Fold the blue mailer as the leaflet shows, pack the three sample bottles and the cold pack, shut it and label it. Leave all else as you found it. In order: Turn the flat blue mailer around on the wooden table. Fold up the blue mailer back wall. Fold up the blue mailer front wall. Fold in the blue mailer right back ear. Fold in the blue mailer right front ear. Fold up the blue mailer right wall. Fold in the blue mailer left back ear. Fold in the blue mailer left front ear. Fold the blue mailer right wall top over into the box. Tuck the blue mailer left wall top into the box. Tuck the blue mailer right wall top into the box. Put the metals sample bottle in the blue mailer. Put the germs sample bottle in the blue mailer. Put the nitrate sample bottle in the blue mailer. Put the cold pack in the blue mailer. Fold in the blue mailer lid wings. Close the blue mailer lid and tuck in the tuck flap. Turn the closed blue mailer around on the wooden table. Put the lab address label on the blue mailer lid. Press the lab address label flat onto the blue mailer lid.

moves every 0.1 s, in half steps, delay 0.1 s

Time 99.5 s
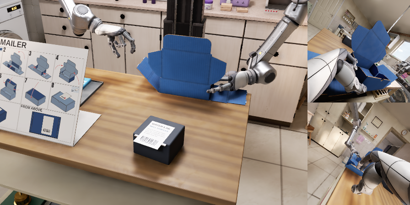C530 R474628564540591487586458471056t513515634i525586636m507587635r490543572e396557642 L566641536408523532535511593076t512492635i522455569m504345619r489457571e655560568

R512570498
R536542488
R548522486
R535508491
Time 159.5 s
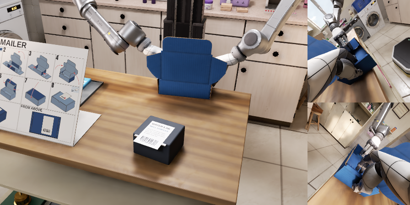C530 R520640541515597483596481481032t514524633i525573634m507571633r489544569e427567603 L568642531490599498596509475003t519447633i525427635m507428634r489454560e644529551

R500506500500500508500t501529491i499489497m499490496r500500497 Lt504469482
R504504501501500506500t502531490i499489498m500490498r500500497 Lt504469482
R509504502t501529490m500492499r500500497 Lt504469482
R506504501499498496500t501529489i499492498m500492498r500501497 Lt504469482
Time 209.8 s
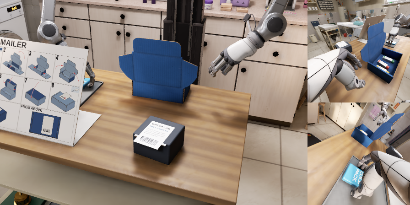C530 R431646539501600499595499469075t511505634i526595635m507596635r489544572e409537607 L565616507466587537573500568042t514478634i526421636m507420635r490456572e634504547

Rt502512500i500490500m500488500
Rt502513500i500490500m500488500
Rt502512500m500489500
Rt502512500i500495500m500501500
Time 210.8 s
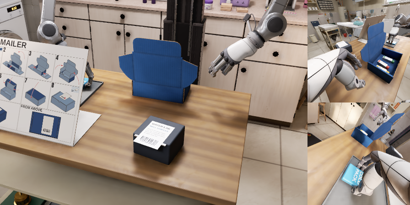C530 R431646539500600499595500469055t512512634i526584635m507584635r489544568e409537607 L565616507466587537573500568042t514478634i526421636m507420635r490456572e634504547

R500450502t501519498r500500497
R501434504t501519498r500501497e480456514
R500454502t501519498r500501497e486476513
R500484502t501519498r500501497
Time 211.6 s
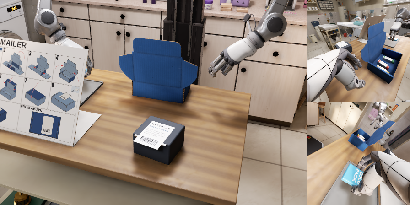C530 R431635540501600499595499469055t512512634i526583635m507584635r489546561e405529610 L565616507466587537573500568042t514478634i526421636m507420635r490456572e634504547

R597476513t500519498
R617470514500498500500t500519498
R619470514t500519498
R617472514500498498500t500519498
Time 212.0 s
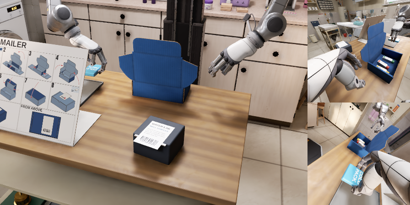C530 R452629542500600499595500469055t512512634i526583635m507584635r489546560e407521606 L565615507466587537573500568042t514478634i526421636m507420635r490456572e634504547

R615474511t500519498
R616480498t500519498
R618488486500498500500t500519498
R617494474t500519498
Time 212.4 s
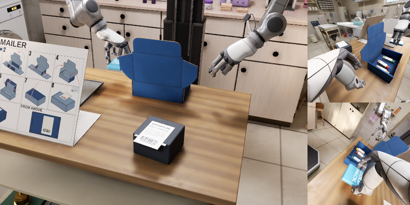C530 R478624542501600499595499470055t512512634i526583635m507584635r489546560e416517597 L565615507466587537573500568042t514478634i526421636m507420635r490456572e634504547

R615496466t500519498
R615500464t500519498
R609508465t500519498
R580544473t500519498
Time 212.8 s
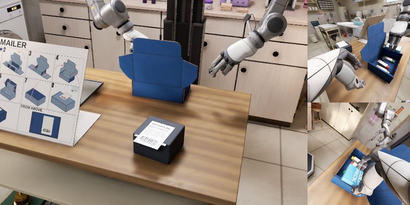C530 R506625533500600500596500471055t512512634i526583635m507584635r489546560e434518584 L565616507466587537573500568042t514478634i526421636m507420635r490456572e634504547

R547576480t499519498
R518576490t499519498
R504554497498500498500t499519498
R498528502t499519498
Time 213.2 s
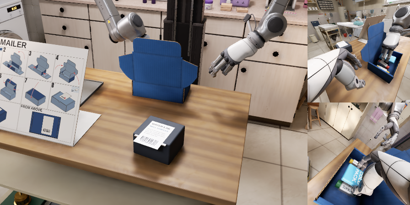C530 R513638530500600500596500471055t512512634i526583635m507584635r489546560e442532581 L565616507466587537573500568042t514478634i526421636m507420635r490456572e634504547

Rt499519498
Rt499519498
Rt499519498
Rt499519498
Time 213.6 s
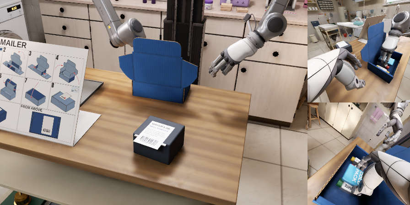C530 R513640530501600499596499471055t512512634i526583635m507584635r489546560e441534581 L566616507466587537573500568042t514478634i526421636m507420635r490456572e634504547

Rt499519498
R498502502t499519498
R496502501t499519498
Rt499519498
Rt499519498
Rt499519498
Rt499519498
R500500502t499519498 L486502491502498502500e493516493
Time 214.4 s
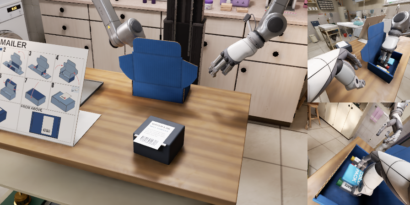C530 R512640530501600499596499471055t512512634i526583635m507584635r489546560e441534581 L566616507466587537573500568042t514478634i526421636m507420635r490456572e634504547

R502498502t499519498 L465506468506492507500e483534487
Rt498519498i500491499 L449508453508486511500e478548484
R504500499t498519498 L444508448508484511500e479552486
R506502501t498519498 L446508448508484511500e472554485
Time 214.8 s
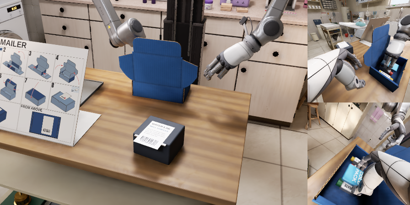C530 R513640530501600499596499471055t512512634i526583635m507584635r489546560e442533581 L557616499459583539569500573042t514478634i526421636m507420635r490456572e629513544

R505504503t498519498 L445508450508484511500e470556486
R500506502t498519498 L440506466506486509500
R498510502t498520498 L433504491503490505500
R498512502t498520498 L447500519
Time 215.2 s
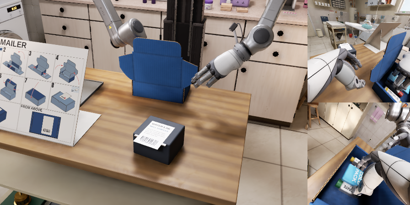C530 R514640529500600499596499471055t512512634i527582635m507583635r489546560e442534581 L544618490450577539561499579042t514478634i526421636m507420635r490456572e622521541

Rt498520498 L479496537498498502500
Rt498520498 L499494545
Rt498520498 L498494549
Rt499520498 L483494548
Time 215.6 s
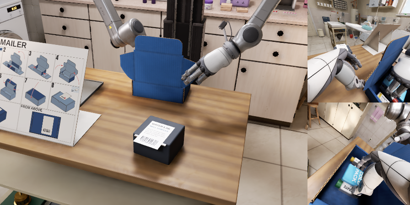C530 R514640529500600499596500471055t512512634i527582635m507583635r489546560e443534580 L539617498449577538560500580041t514477634i526421636m507420635r490456572e631523544

Rt499520498 L472496545t500502500
Rt499520498 L463498538t500503500
Rt499520498 L455500528t500503500
Rt499520498 L450500514
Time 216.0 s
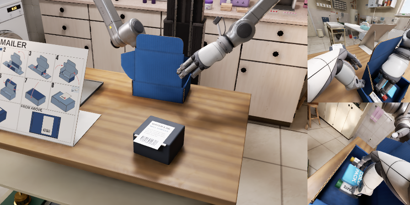C530 R514640529500600499596500471055t512512634i527582635m507583635r489546560e443534580 L534616507449577538560500580042t514478634i526421636m507420635r490456572e635529546

Rt499520498 L447504501
Rt499520498 L458506494
Rt499520498i498492499 L479504496t500498500
Rt499520498 Lt501497500
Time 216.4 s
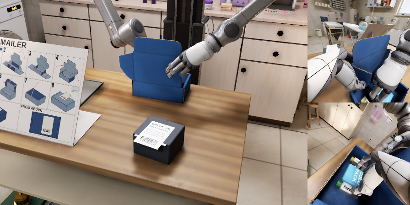C530 R514640529500600499596499471055t512512634i527582635m507583635r489546560e443534580 L525616507449577539560500580045t513482634i526421636m507420635r490456572e630531544

Rt499520498 Lt501496500
Rt499520498m500492499
Rt499520498 L498502500502498502500t500499500i500505500m500504500
Rt499520498 L500502500507494503500i500506500m500505500
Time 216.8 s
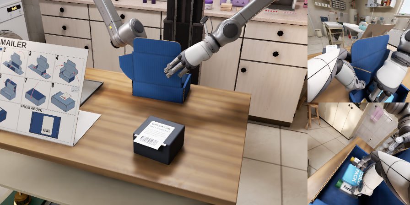C530 R514640529500600499596499471055t512512634i526582635m507583635r489546560e443534580 L525616507449577539560500580044t513480634i526421636m507420635r490456572e630532545

Rt499520498 L502504500509490504500i500506500m500505500
Rt499520498i499492499 L504504499509490506500i500506500m500505500
Rt499520498 L506504499509490506500i500506500m500505500
Rt499520498 L506504499509490506500i500506500m500505500
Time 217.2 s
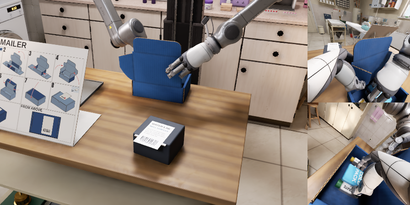C530 R514640529500600499596499471055t512512634i526582635m507583635r489546560e442534580 L525616506443572540555496584037t513482634i526429636m507427635r490456572e632534546

Rt499520498 L504504499507490507500i500506500m500505500
Rt499520498 L504506499509490506500i500506500m500505500
Rt499520498 L504504499509490506500i500507500m500505500
Rt499520498 L504504499509490506500i500507500m500505500
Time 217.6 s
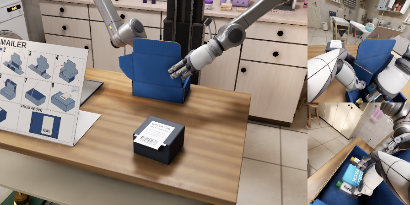C530 R514640529500600499596499471055t512512634i526582635m507583635r489546560e442534580 L526617506437566541549492587031t513482634i526436636m507434635r490456572e635538548

Rt499520498 L504504501509490506500i500501499m500506500
Rt499520498 L504506501509490506500m500506500
Rt499520498 L506504501507490507500m500506500
Rt499520498 L504504499507490507500t501494500i499502500m500501500
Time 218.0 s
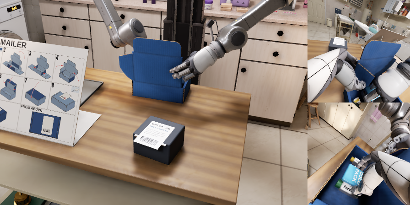C530 R514640529500600499596499471055t512512634i526582635m507583635r489546560e442534580 L527617506431560541542488590027t513482634i526438636m507440636r490456572e638543550

Rt499520498 L502504500507492505500t502482497i498507498m499505496r500500498
Rt499520498 Lt503470493i497513495m498511493r500500497
Rt499520498 L500502502t503465489i497516493m498516491r500500497
Rt499520498 Lt501476492i497515493m499514492r500500497
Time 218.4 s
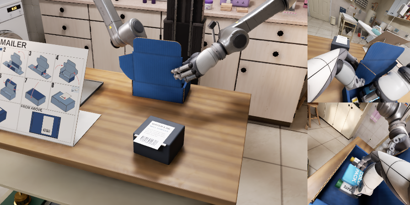C530 R514640529500600499596499471055t512512634i526582635m508583635r489546560e443534580 L527617506428557540539486591005t516465632i524444634m506445633r490456569e639546552

Rt499520498 Lt499480492i498513494m501513492r500500497
Rt499520497 Lt499480492r500500497
R497508505t499510499i500496499m500496499 Lt499489496i498506497m501506496r500500499
R497504505t500500501i500500501m500499500 Lt500499500i498500500m499500500r500500502
